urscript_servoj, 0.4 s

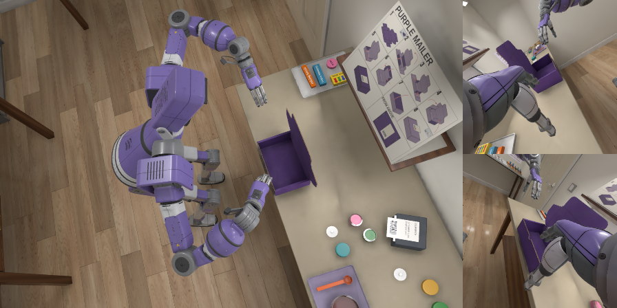R joints 42 66 5 124 105 -73 -33, 408 -220 147, 8 20 -98, 37 90 22, 96, tips 15 -12 123, 21 106 124, 4 106 125, -13 107 122. L joints 108 88 -75 125 120 -50 -42, 409 214 148, 8 -19 -98, -37 91 -21, 96, tips 15 12 123, 21 -106 124, 4 -106 126, -13 -107 122. Torso joints 335. Base. Camera 510 -593 1599, -13 35 -93, 99 -3 -15
servoj([0.7268, 1.1492, 0.0847, 2.1729, 1.8291, -1.2763, -0.5800]) # right
rq_move(0) # right
set_thumb([0.015, -0.012, 0.123]) # right
set_index([0.021, 0.106, 0.124]) # right
set_middle([0.004, 0.106, 0.125]) # right
set_ring([-0.013, 0.107, 0.122]) # right
servoj([1.8811, 1.5337, -1.3091, 2.1889, 2.0890, -0.8686, -0.7260]) # left
rq_move(0) # left
set_thumb([0.015, 0.012, 0.123]) # left
set_index([0.021, -0.106, 0.124]) # left
set_middle([0.004, -0.106, 0.126]) # left
set_ring([-0.013, -0.107, 0.122]) # left
set_torso([0.335])
set_base([0.000, 0.000, 0.0000])

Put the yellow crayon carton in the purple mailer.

servoj([0.7262, 1.1498, 0.0850, 2.1738, 1.8291, -1.2764, -0.5794]) # right
set_thumb([0.015, -0.013, 0.123]) # right
set_index([0.021, 0.105, 0.124]) # right
set_ring([-0.012, 0.107, 0.122]) # right
servoj([1.8809, 1.5344, -1.3092, 2.1896, 2.0894, -0.8676, -0.7266]) # left
set_base([0.039, 0.052, -0.0625])
